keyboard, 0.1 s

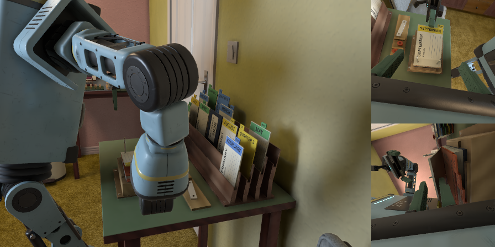R -121 365 757, -28 1 96, 1 100 0, 24. L -173 245 935, 15 67 -73, -98 0 -20, 110. Base. Camera 470, 1 31 95, 100 -2 0

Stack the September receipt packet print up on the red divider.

R> d4 f4 s10
